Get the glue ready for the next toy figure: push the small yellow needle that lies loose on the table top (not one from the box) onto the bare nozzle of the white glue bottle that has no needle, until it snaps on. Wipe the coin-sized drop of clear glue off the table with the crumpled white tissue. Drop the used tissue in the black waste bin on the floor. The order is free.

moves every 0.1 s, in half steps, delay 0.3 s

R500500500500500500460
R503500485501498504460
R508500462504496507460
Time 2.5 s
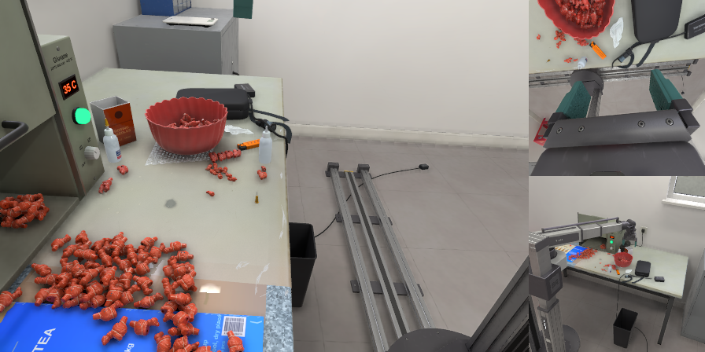C533 R489523450496600504493496600094e510474433

R516498438506496511500
R521496422509494513500
R525496411509492516460
R527494401510492518460
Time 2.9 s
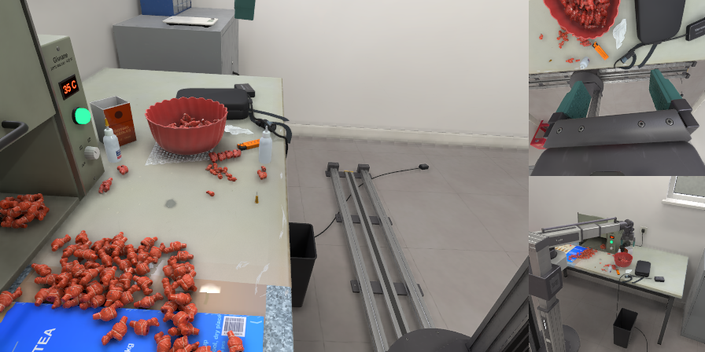C533 R490523445492600505492494600089e512474429

R528492396510492518464
R528490396510490518500
R525490401508490519500
R524490407508492517500
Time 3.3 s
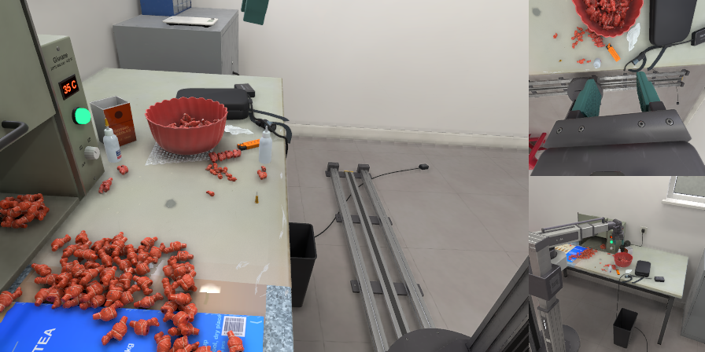C533 R495522426480597512488486598053e524474409

R520490418507494515500
R517490431507494513500
R511494455504496509500
R506498480
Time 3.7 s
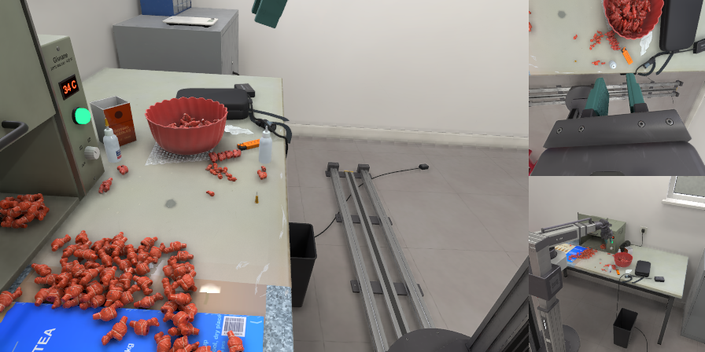C533 R501519405467593516484477596030e537474388

hold
hold
hold
hold
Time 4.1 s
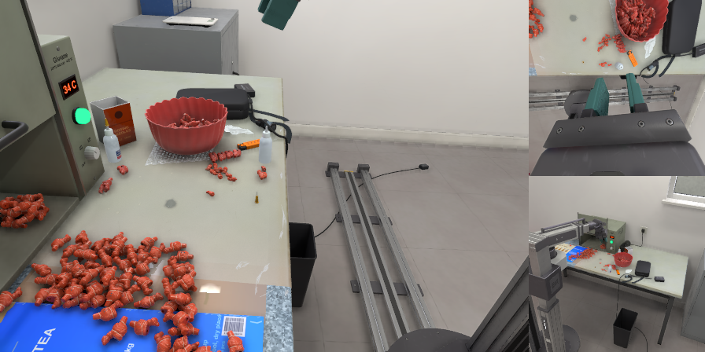C533 R503518397462591518483474595030e544474378

R500504500
R500512500e500512502
R500524500e500524502
R500536500e500536502
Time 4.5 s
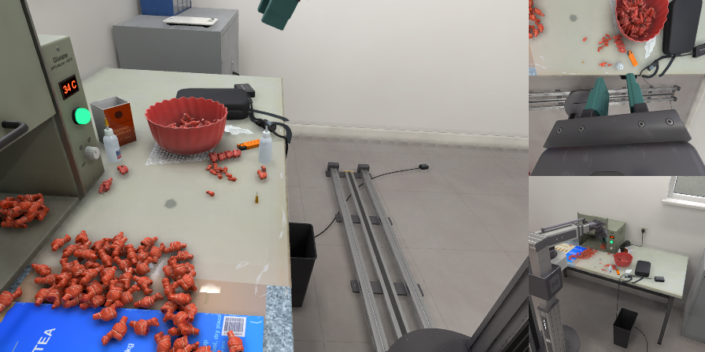C533 R503518397462591518483474595030e544474378

R500548500e498542502
R500556500e495546503
R500558500e495546503
R500558500e496546503
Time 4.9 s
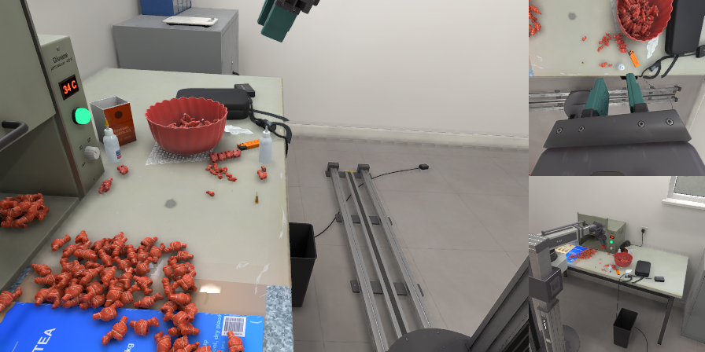C533 R503524397462591518483474595030e544479378

R500556500e498546502
R500558500e498544502
R500556500e498546502
R500558500e498546502
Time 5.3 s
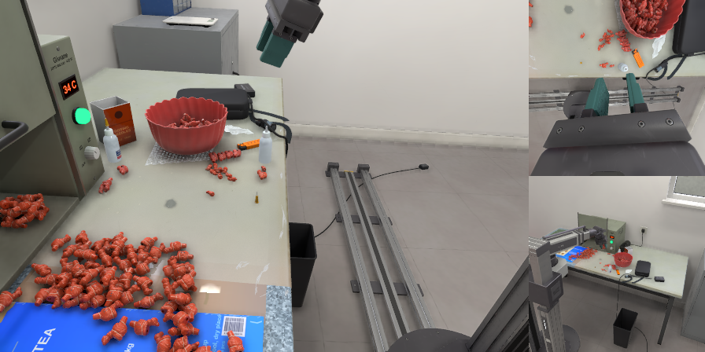C533 R503535397463591517483475595030e543489378

R500556500e500546500
R500556500e500544500
R500554500e500544500
R500556500e500546500
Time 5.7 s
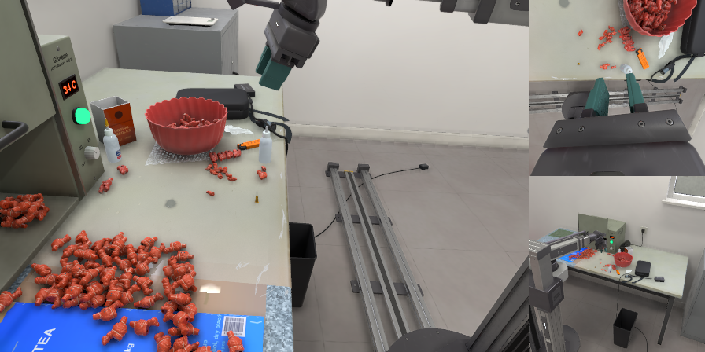C533 R503545397463591517483475595030e543499378

R500554500e498544500
R500552500e500544500
R500546500e502546500
R500536500e504538499
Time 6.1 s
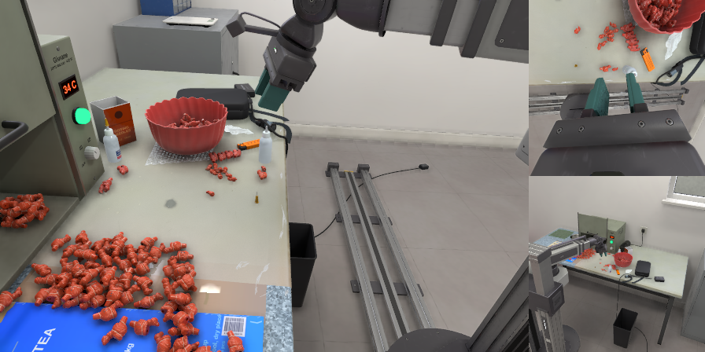C533 R503555397463591517483475595030e543509378

R500520500e502520500
hold
hold
R500498500
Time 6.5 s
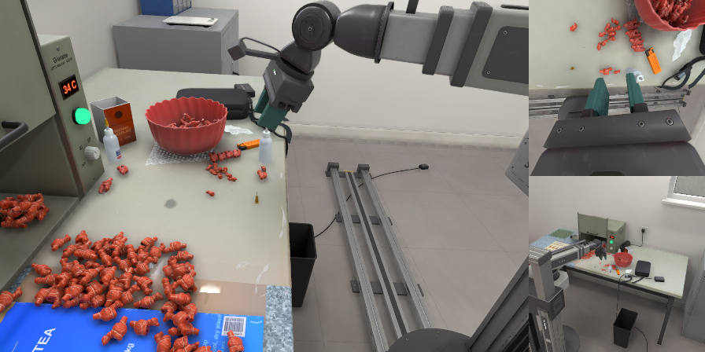C533 R503563397462591518483474595030e544518378

hold
hold
hold
hold
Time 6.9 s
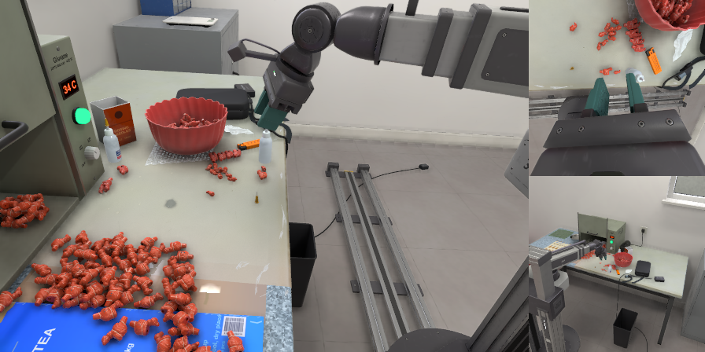C533 R503563397462591518483474595030e544519378

hold
hold
hold
R501506484496500491500
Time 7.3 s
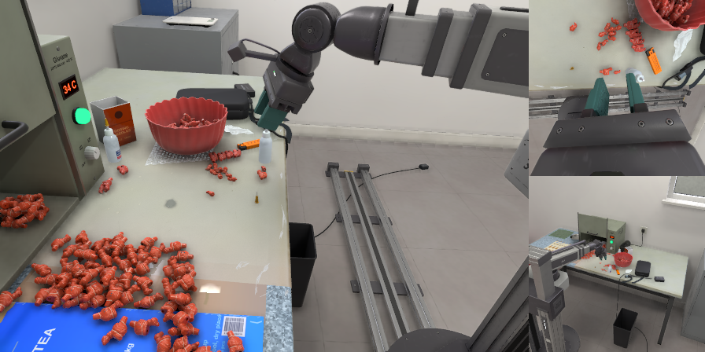C533 R503563397462591518483474595030e544519378

R501512465492500481500
R500516449488500474500
R500516441486500470500
R499514437483500469500
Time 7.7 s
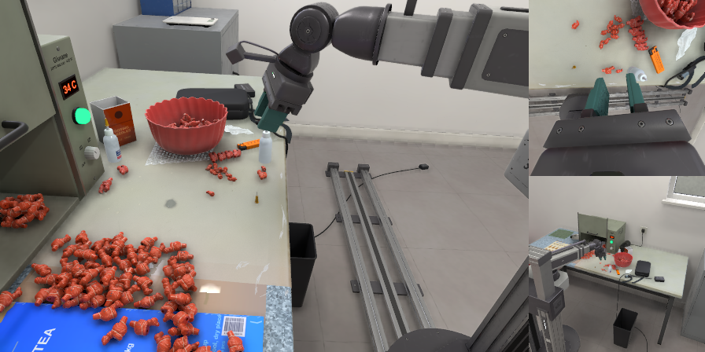C533 R503564395466592516482477596030e543519378

R499512437483500469500
R501506445486500470500
R501502455489500476500
R501500473493500487500
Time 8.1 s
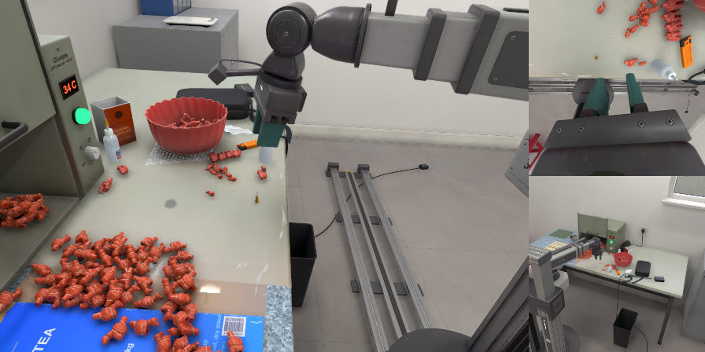C533 R503567383486599507479490597030e535519372

hold
R500500500498500498500
hold
hold
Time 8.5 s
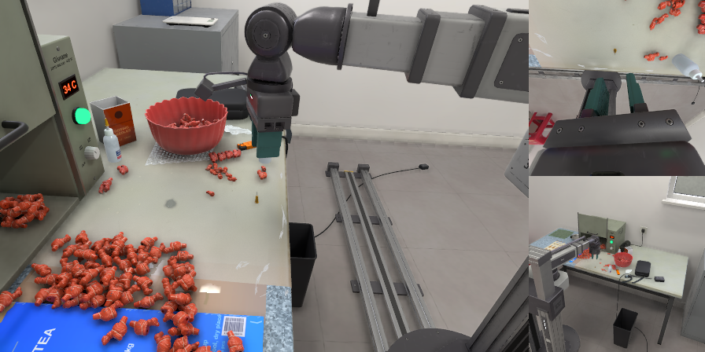C533 R503567375500600501478499598030e527519368

R500506500
R500518500e502518500
R500534500e500534500
R500548500e500542500
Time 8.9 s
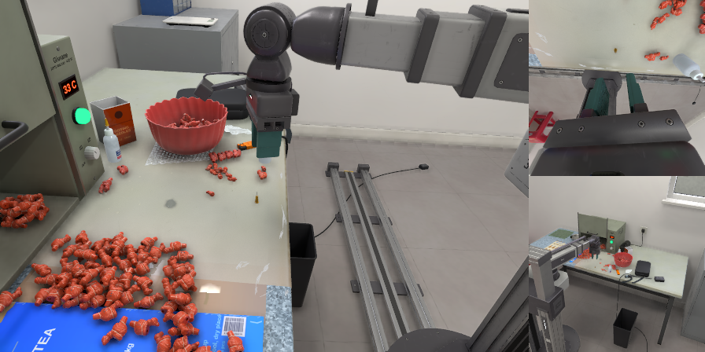C533 R503567375500600500478500598030e527519368

R500558500e500546500
R500560500e500546500
R500558500e500546500
R500548500e500544500
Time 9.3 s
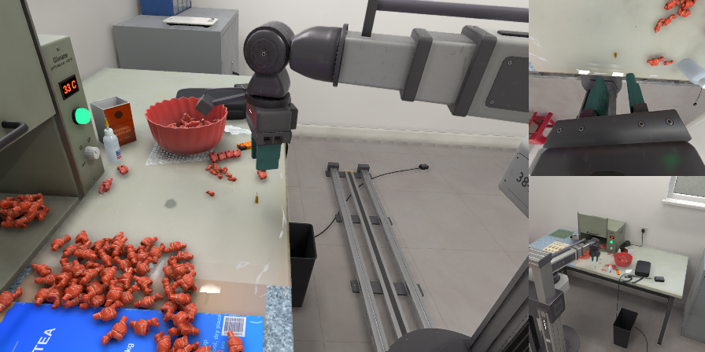C533 R503575375500600500478500598030e527525368

R500532500e500532500
R500510500
hold
hold
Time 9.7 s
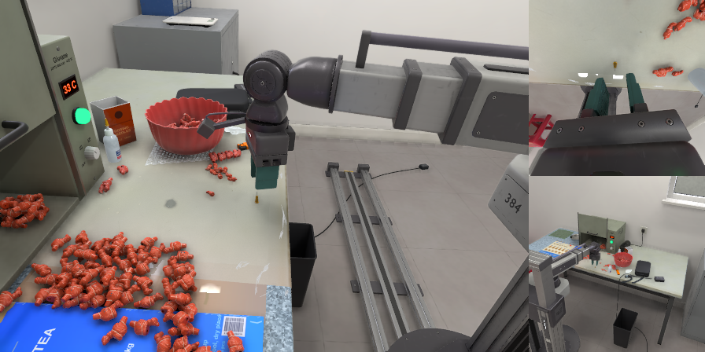C533 R503585375500600500478500598030e527535368

hold
hold
hold
hold
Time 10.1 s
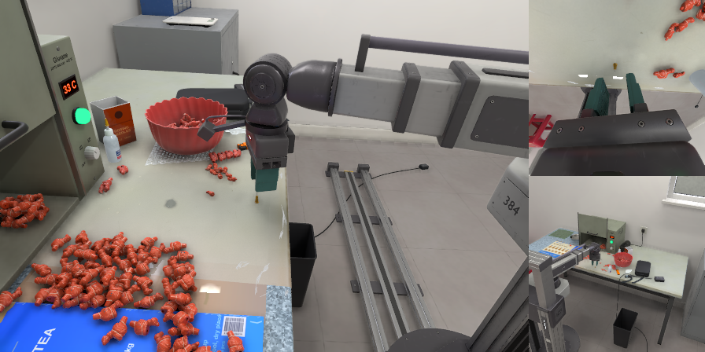C533 R503585375500600500478500598030e527536368

hold
hold
hold
R498500502
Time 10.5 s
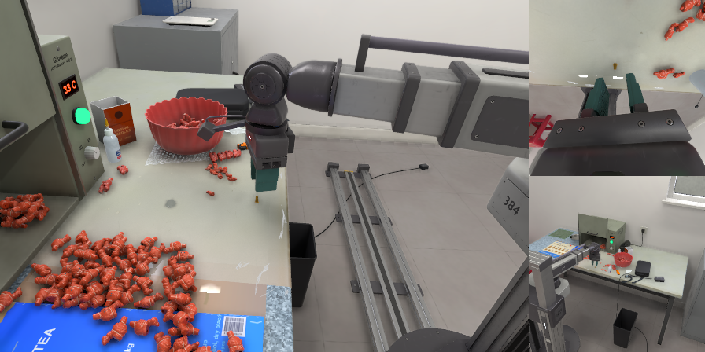C533 R503585375500600500478500598030e527536368

hold
R500500500
R502500498
R502500498
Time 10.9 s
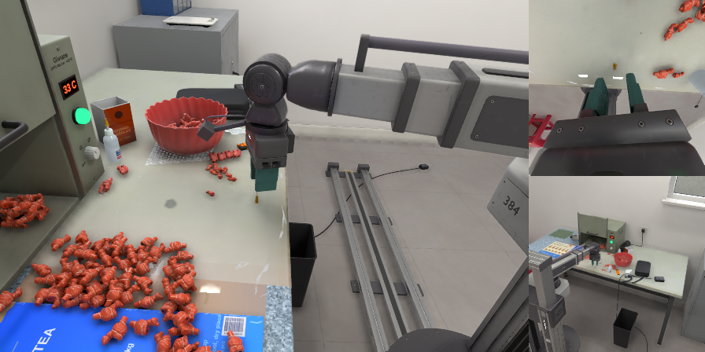C533 R503585375500600500478500598030e527536368

R502500498
hold
hold
hold
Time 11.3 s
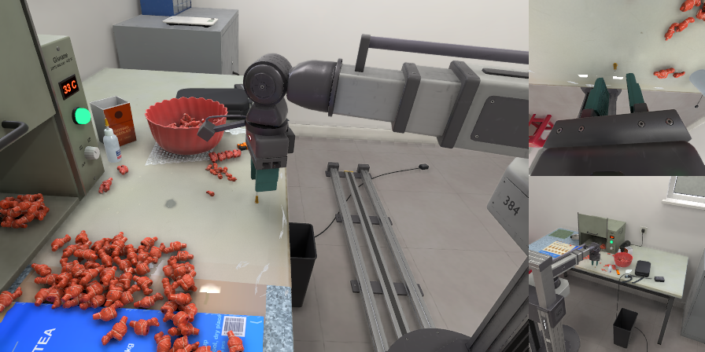C533 R503585375500600500478500598030e527536368

R500506500
R500518500e500518500
R500534500e500534500
R500544500e500542500
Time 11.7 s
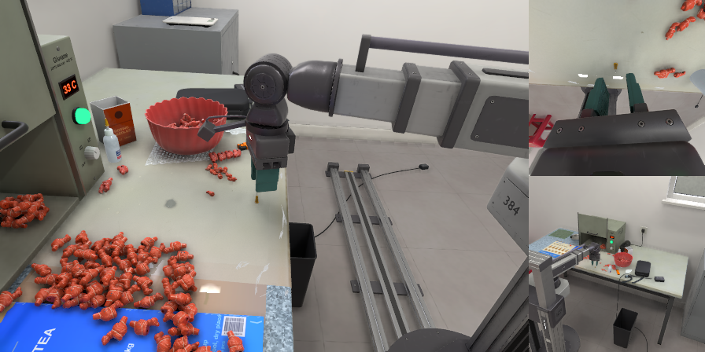C533 R503585375500600500478500598030e527536368

R500544500e500544500
R500530500e500530500
hold
hold
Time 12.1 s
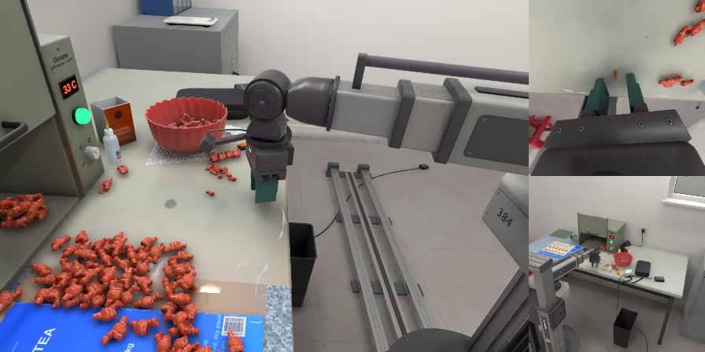C533 R503592375500600500478500598030e527542368

hold
hold
hold
hold
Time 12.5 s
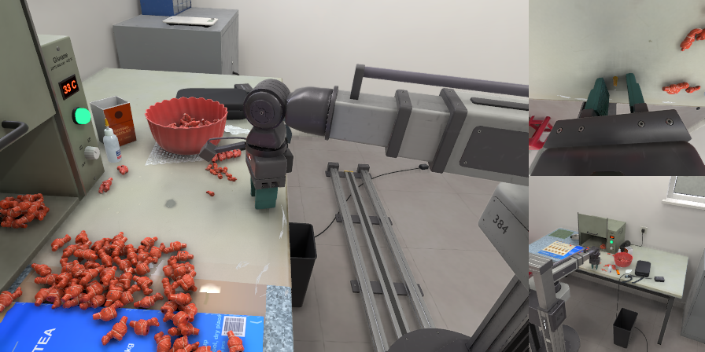C533 R503595375500600500478500598030e527546368

hold
hold
hold
R500500500500500500493
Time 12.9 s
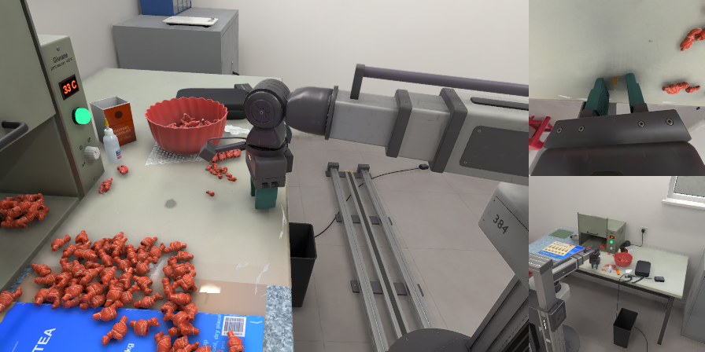C533 R503595375500600500478500598030e527546368

hold
hold
hold
hold
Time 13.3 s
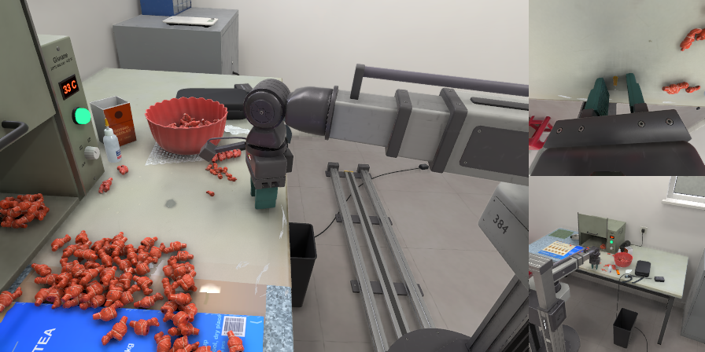C533 R503595375500600500478500598030e527546368

R500500500500500500493
hold
R500500500500500500493
hold
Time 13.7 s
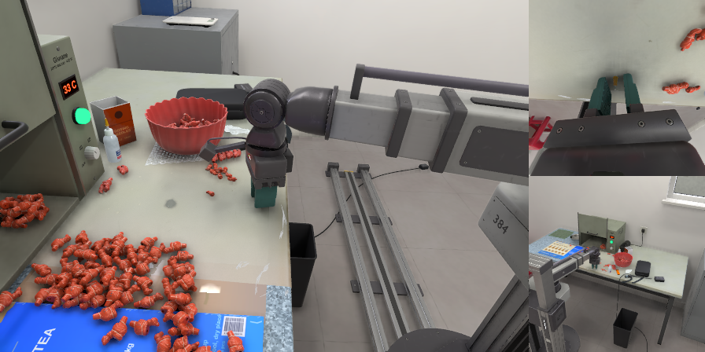C533 R503595375500600500478500598019e527546368

R500500500500500500497
hold
R500500500500500500497
hold
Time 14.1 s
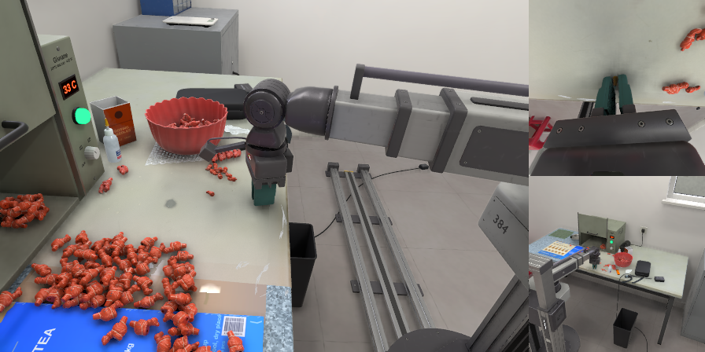C533 R503595375500600500478500598006e527546368

hold
R500500500500500500504
hold
hold
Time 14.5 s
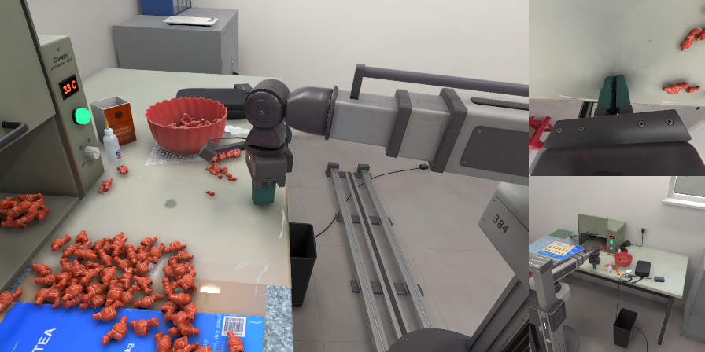C533 R503595375500600500478500598004e527546368

hold
hold
hold
R500498500
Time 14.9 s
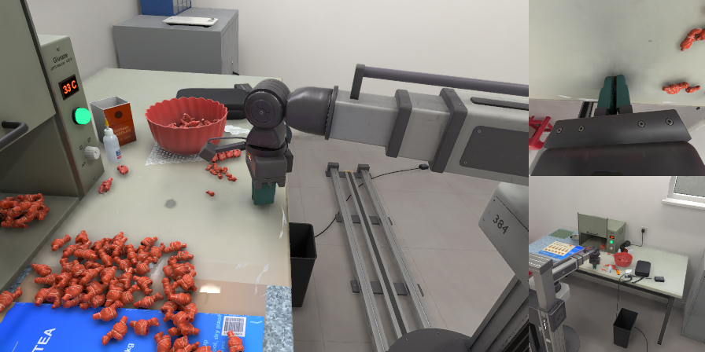C533 R503595375500600500478500598005e527546368

R500490500e500490500
R500474500e500474500
R500458500e500462500
R500446500e500454500
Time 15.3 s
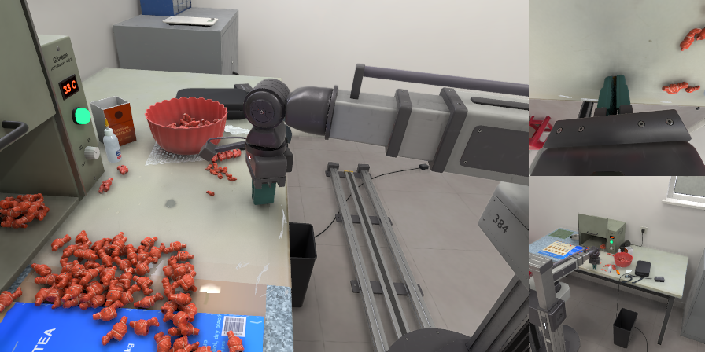C533 R503594375500600500478500598005e527546368

R500440500e500454500
R500442500e500454500
R500440500e500454500
R500440500e500454500
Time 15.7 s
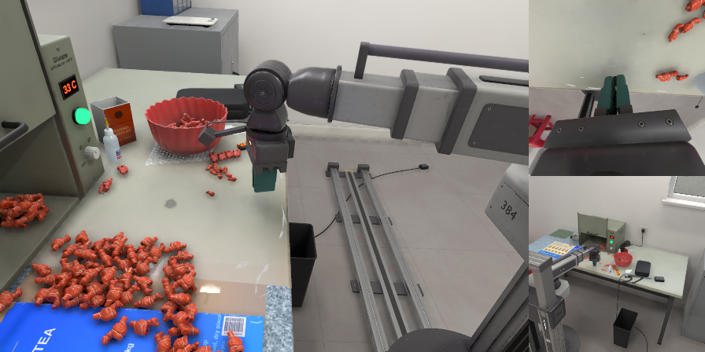C533 R503586375500600500478500598005e527539368

R500444500e500456500
R500446500e500456500
R500454500e500454500
R500470500e500470500
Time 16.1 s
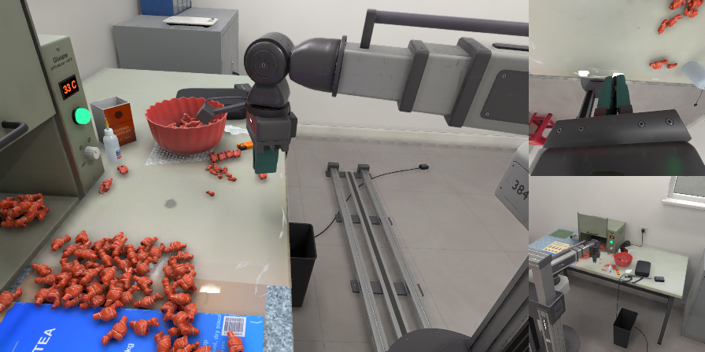C533 R503576375500600500478500598005e527528368

hold
hold
hold
hold
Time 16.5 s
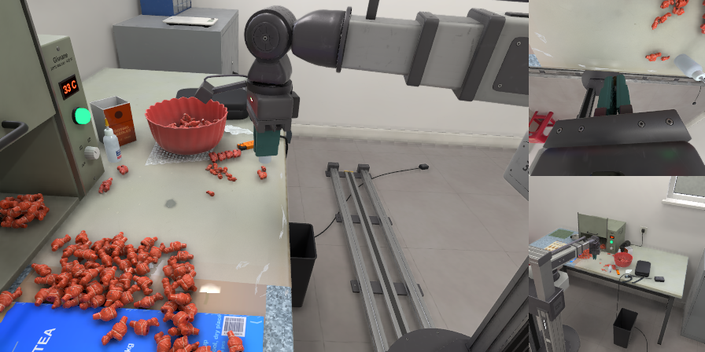C533 R503568375500600500478500598005e527520368

hold
hold
hold
hold
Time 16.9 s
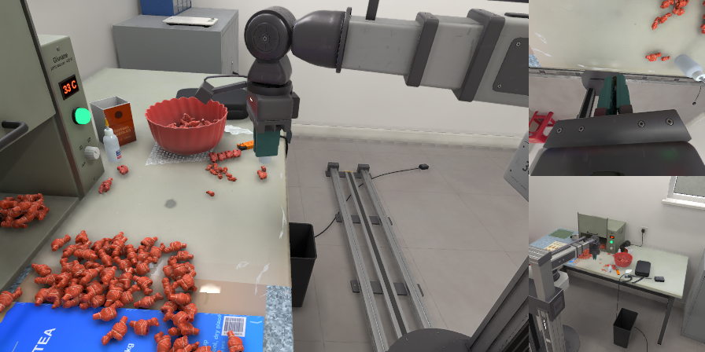C533 R503568375500600500478500598005e527520368

hold
R502500530
R507500562
R510500590
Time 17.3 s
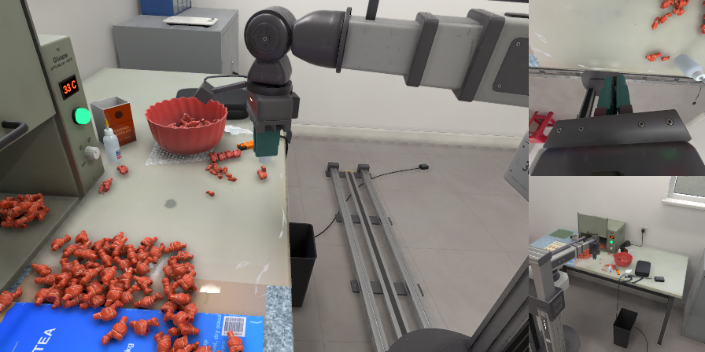C533 R503568375500600500478500598005e527520368

R513500602
R514500607
R514500609
R511500596
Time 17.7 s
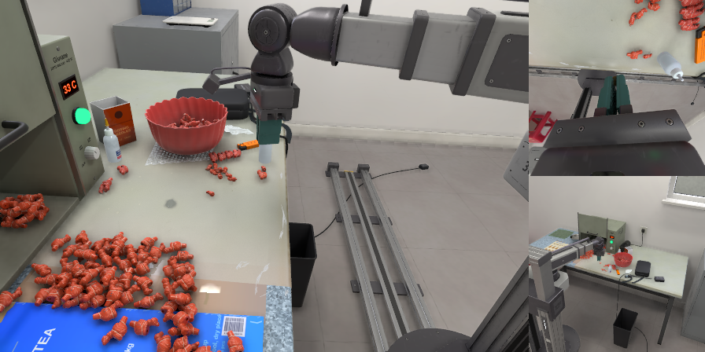C533 R505568389500600499478501598005e528520377

R509500576
R505500544
hold
hold
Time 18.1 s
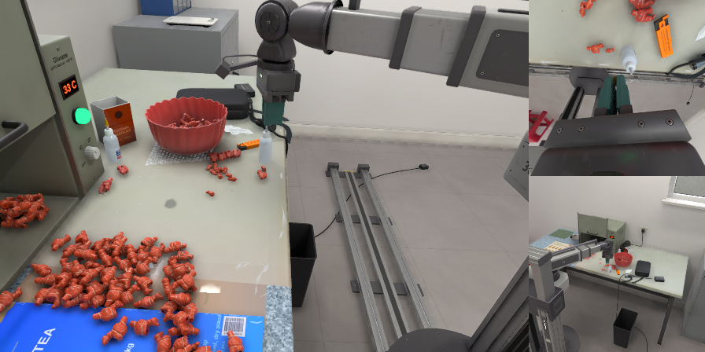C533 R507568410500600499478501598005e529520396

hold
hold
hold
hold
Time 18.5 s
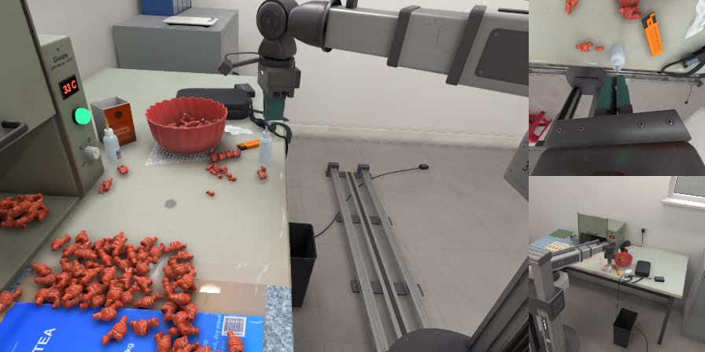C533 R507568413500600500478500598005e529520400

hold
hold
R499500504
R499500506
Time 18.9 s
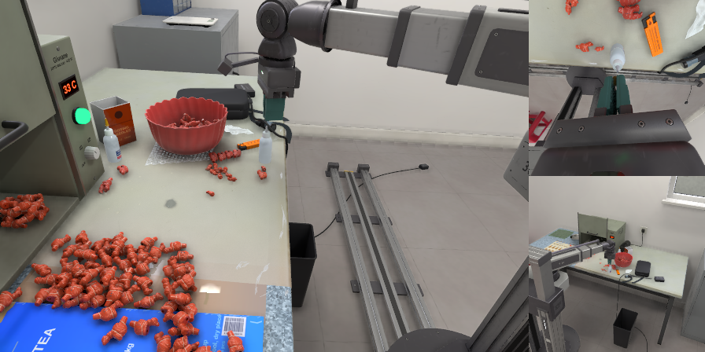C533 R507568413500600500478500598005e529520400

hold
hold
hold
hold
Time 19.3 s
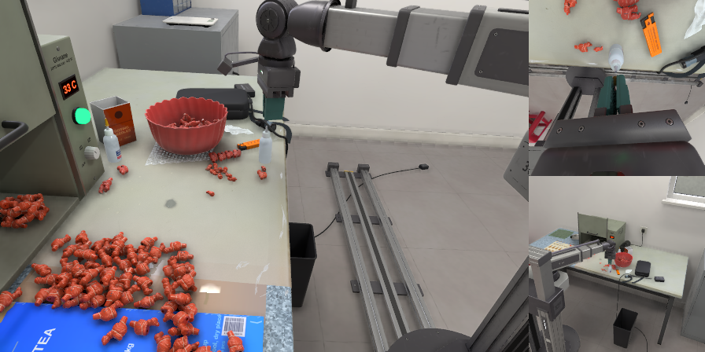C533 R507568414500600500478500598005e528520401

hold
hold
hold
hold
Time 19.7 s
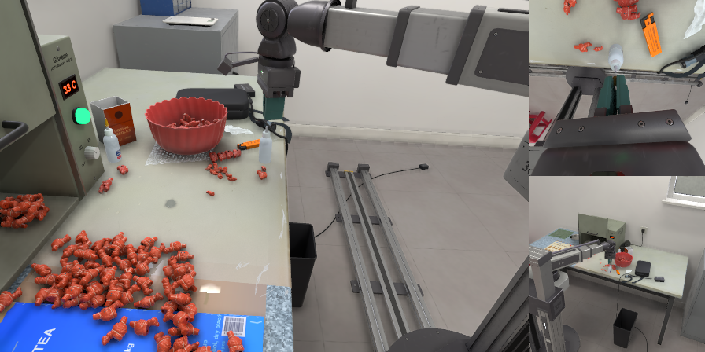C533 R507568414500600500478500598005e529520401

R500500498
R501500496
R500500498
R499500504
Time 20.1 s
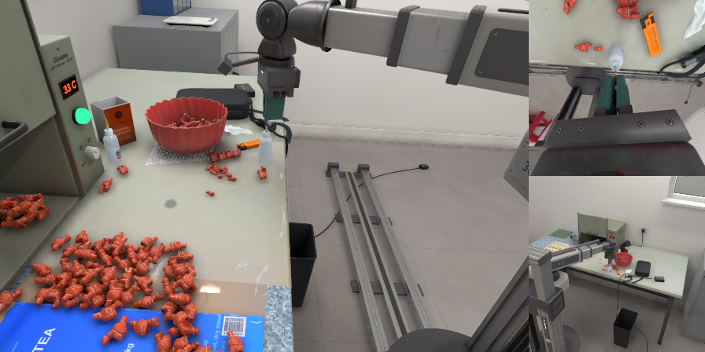C533 R507568414500600500478500598005e529520401

hold
hold
hold
hold
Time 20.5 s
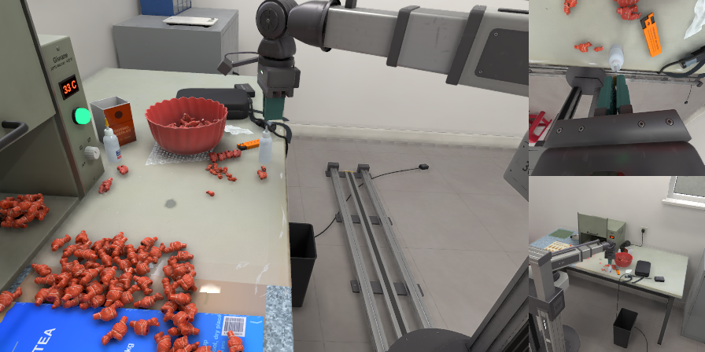C533 R507568414500600500478500598005e528520401

hold
hold
hold
hold
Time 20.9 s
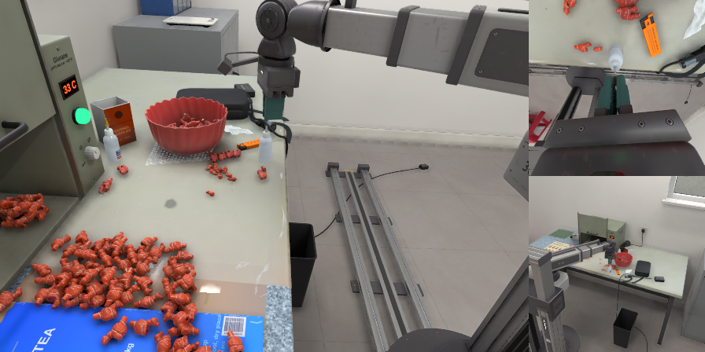C533 R507568414500600500478500598005e528520401

R498500500
R496500503
R500500500
hold
